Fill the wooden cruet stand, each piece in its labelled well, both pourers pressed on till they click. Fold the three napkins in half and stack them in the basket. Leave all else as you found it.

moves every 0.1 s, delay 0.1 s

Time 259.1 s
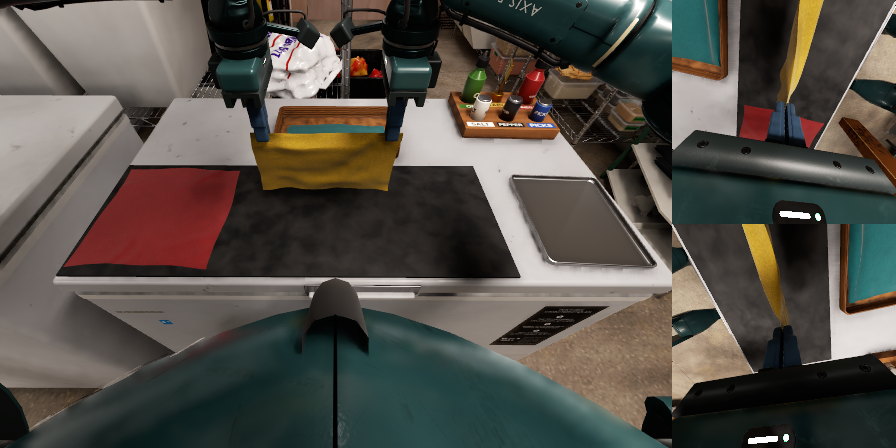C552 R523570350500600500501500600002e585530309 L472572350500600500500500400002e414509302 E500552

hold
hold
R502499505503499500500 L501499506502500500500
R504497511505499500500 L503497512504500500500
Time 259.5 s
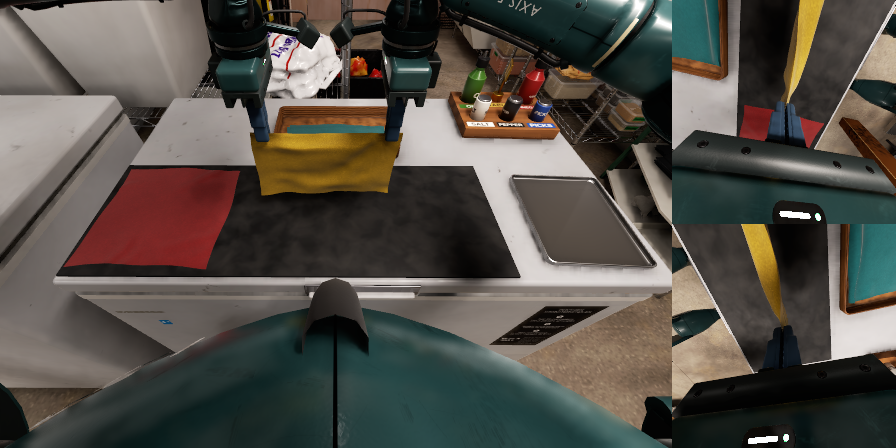C552 R523570350500600500500500600002e585530309 L472572350500600500500500400002e414509302 E500552

R506495518507500500500 L506496518507500500500
R507495522509500500500 L507495522509500500500
R507495524510500500500 L506495524510500500500
R507495524510500499500 L506495524510500499500
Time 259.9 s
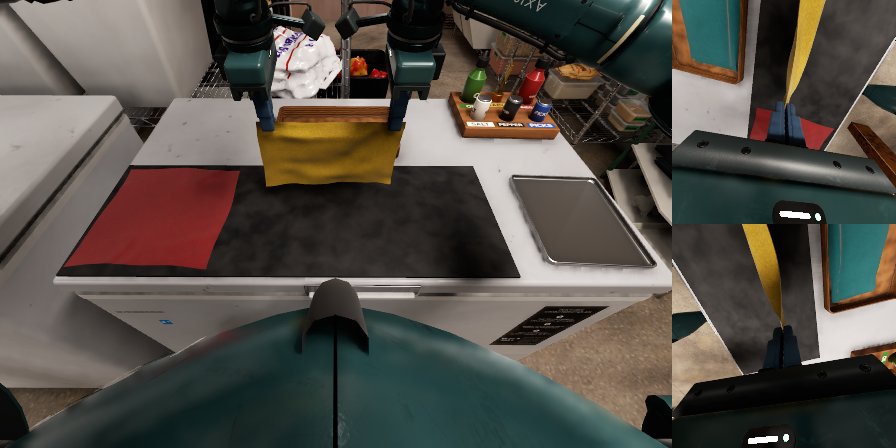C552 R525568358500599511500489599002e586529309 L474570358500599511500511401002e417509303 E500552

R505496525510500499500 L505496524509500499500
R504497525509500500500 L504497525509500500500
R503498524510500500500 L503498524510500500500
R502498523511500500500 L502498523511500500500
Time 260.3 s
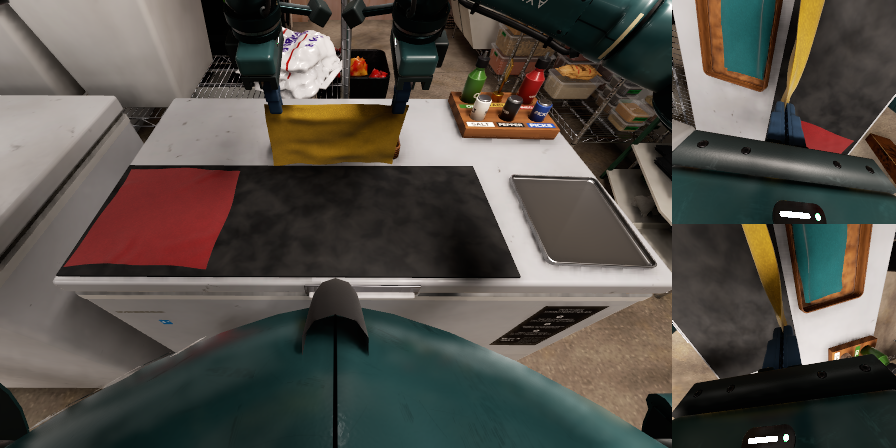C552 R527567368500597524500476597002e586528309 L476568368500597524500524403002e420509305 E500552

R501499523512500500500e500496500 L501499523511500500500
R501499524512500500500e500498500 L500499525511500500500
R501500525511500500500 L499500526511500500500
R500500525511500500500 L499500525511500500500
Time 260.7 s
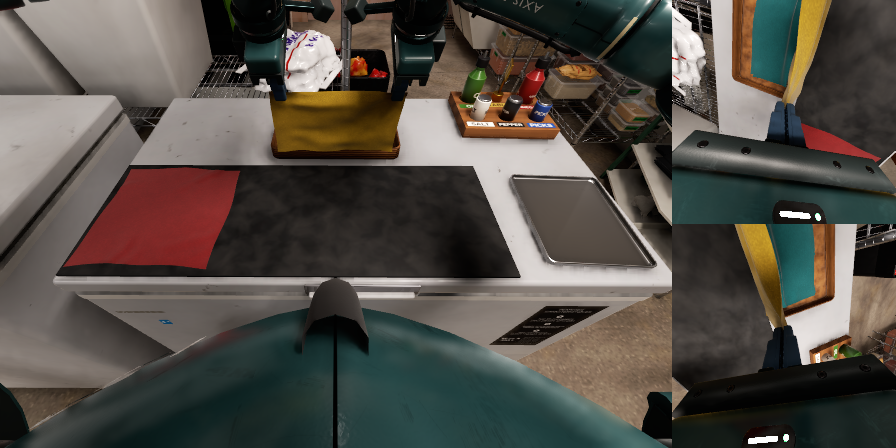C552 R528566378500592540500460592002e585528309 L477568378500592539500539408002e422510306 E500552

R499501526511500500500 L499500525511500500500
R499500525511500500500 L500499525511500500500
R499500525511500500500 L499500526511500500500e506501502
R500499525511500500500 L499500525512500500500
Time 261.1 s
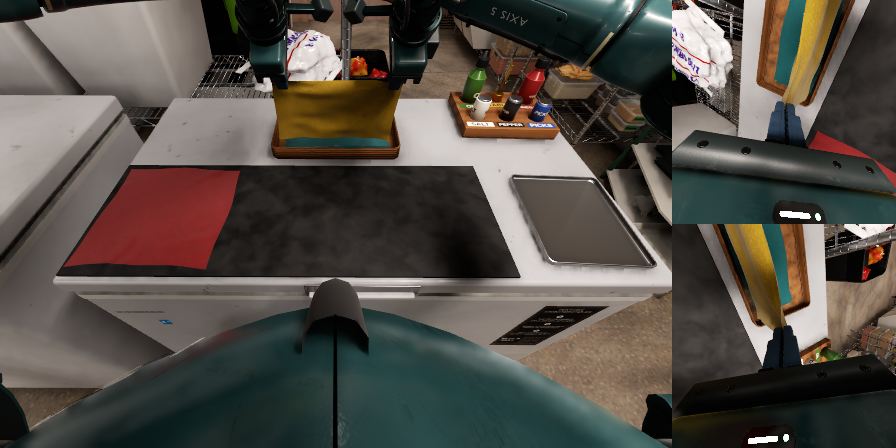C552 R527566389500584554500446584002e583530310 L476568389500585553500553415002e424511307 E500552

R500500524512500500500 L499500524512500500500
R500501523512500499500 L500501523511500500500
R500503523510500499500 L499502523510500500500
R499504522508500500500 L499503523509500500500
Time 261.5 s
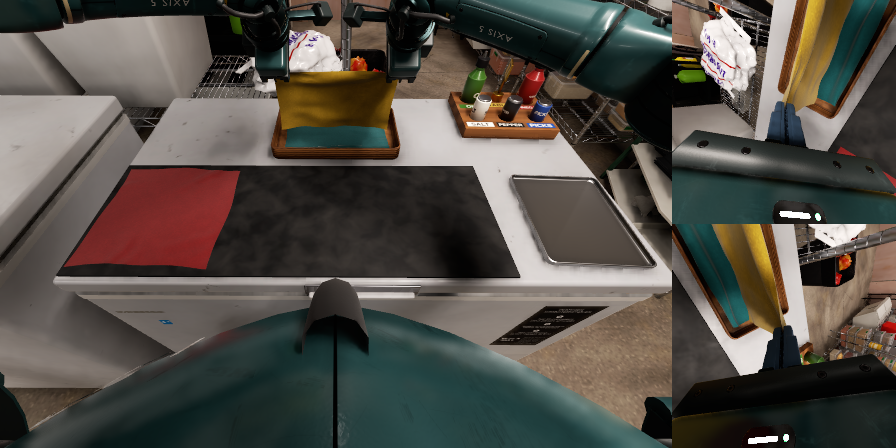C552 R527567399500575566500434575002e581532311 L476568399500575566500566425002e426514308 E500552

R500505522507500500500 L499506523507500500500
R500507522507500500500 L500506523507500500500
R500508523507500500500 L499507523507500500500
R500508522507500500500 L499508522507500500500
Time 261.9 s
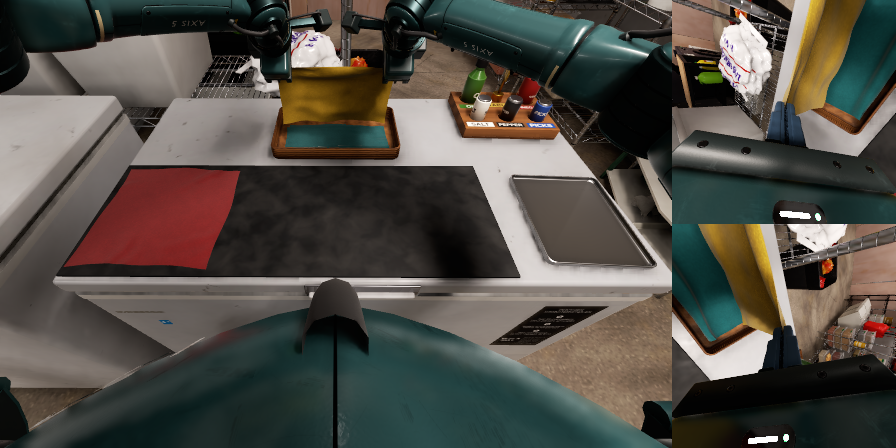C552 R527569409500568574500426568002e576535312 L476571409501568573500573432002e431519311 E500552

R500507519506500500500 L499508519506500500500
R500507516505500500500 L500507516506500500500
R500505512504500499500 L499505513
R500504509503500499500 L499504509503499500500
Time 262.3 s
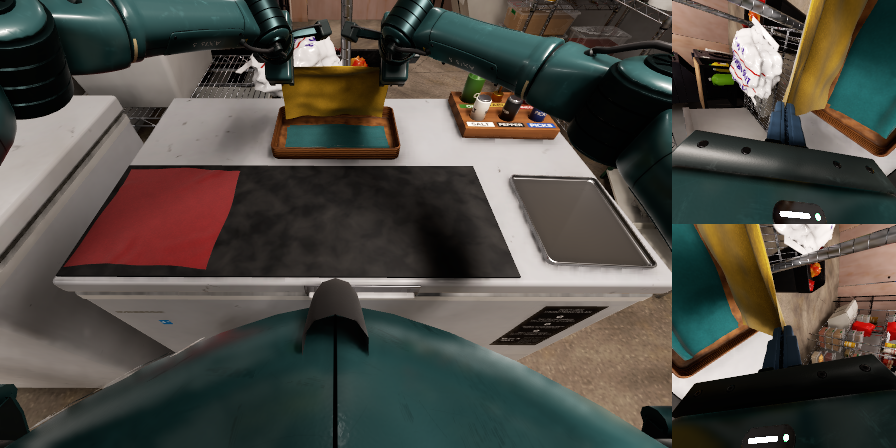C552 R527572417500562579500421562002e572538313 L476574417501562579500579438002e435524312 E500552

R500501505502500500500 L499501505
hold
hold
hold
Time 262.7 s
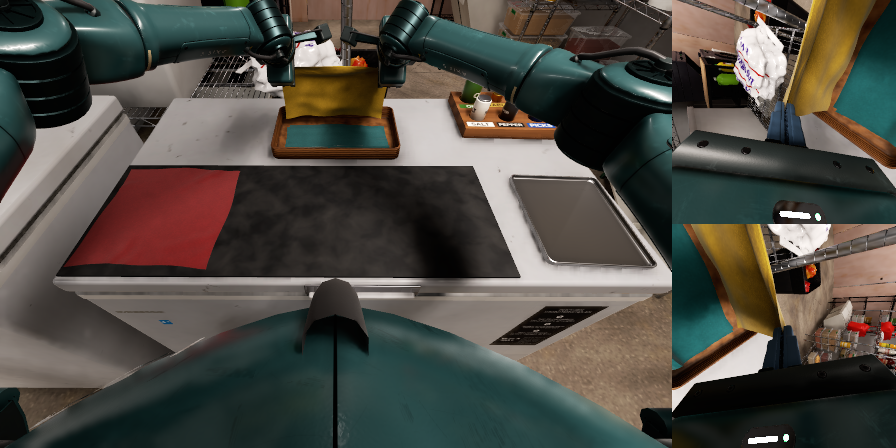C552 R526573418500560580500420560002e571539313 L475575419500560580500580440002e436525312 E500552

hold
hold
hold
hold
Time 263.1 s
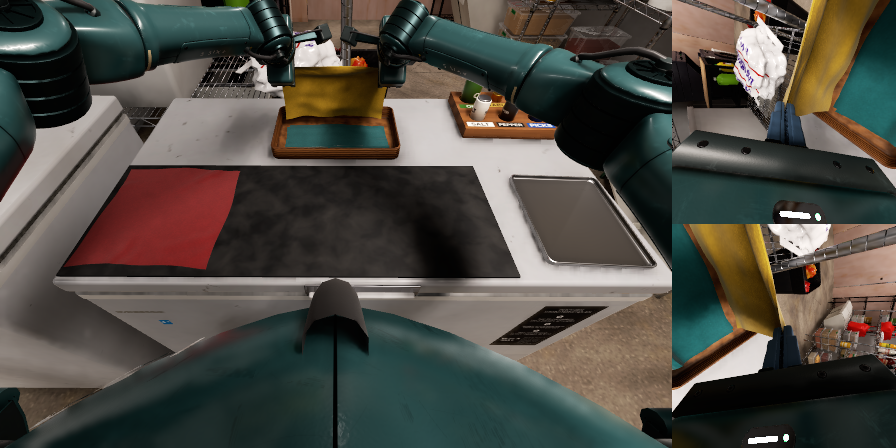C552 R526573418500560580500420560002e571539313 L475575419500560580500580440002e436525312 E500552

R501500500
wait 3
L500500500
hold
hold
R500502501 L500502500
R501505501 L501504501
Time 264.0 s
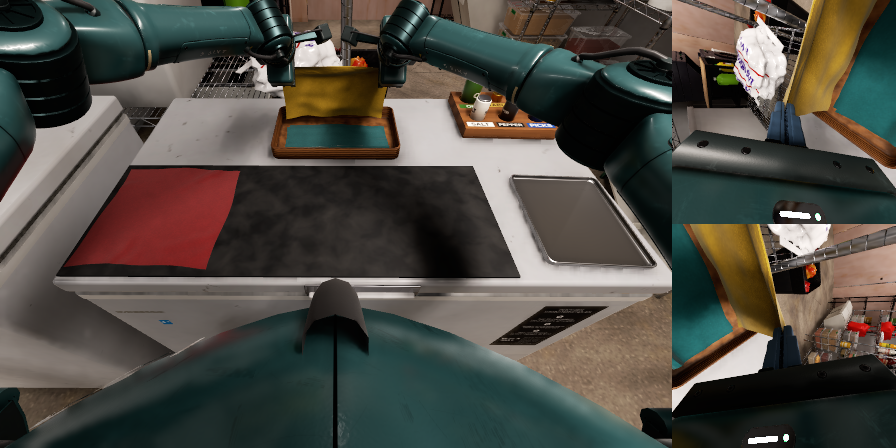C552 R527573418500560580500420560002e571539313 L476575419500560580500580440002e436525312 E500552

R501508501499500500500 L501508502499500500500
R502510502 L501511502
R502512501499500500500 L501512500499500500500
R502513498498500500500 L501512498499500501500
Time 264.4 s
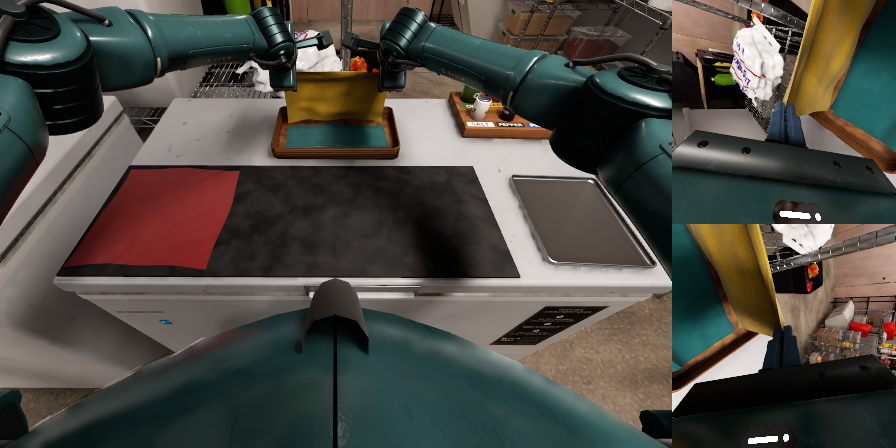C552 R527577419500561579500421561002e570541313 L476579419500561579500579439002e438528313 E500552

R502511495497501500500 L501511495497500501500
R501510493496501500500 L500510493496500500500
R500510492495500500500 L500509491496500500500
R500510491495500500500 L500510491496500500500
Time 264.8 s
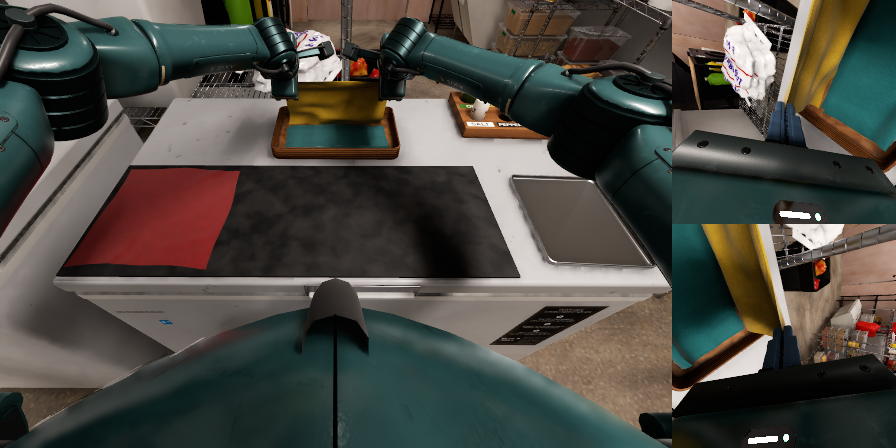C552 R527582416500565576500424565002e571542313 L476583416500565576500576435002e437529313 E500552

R501509490496500500500 L500510491495500500500
R501510490496500500500 L500510491495500500500
R501510491496500500500 L500509490496500500500
R500510491496500500500e503498500 L500509490496500500500
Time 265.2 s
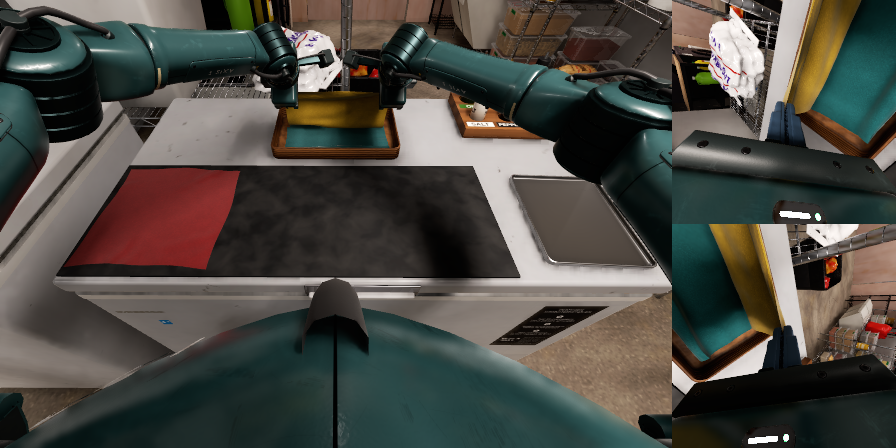C552 R528586412500570572500428570002e573543313 L477587412500570572500572430002e435529313 E500552

R500509491496500500500 L500509491496500500500
R500508491496500500500 L500510491496500500500
R500510490495500500500 L500510491496500500500
R500510490495500500500 L500509491495500500500e500498500
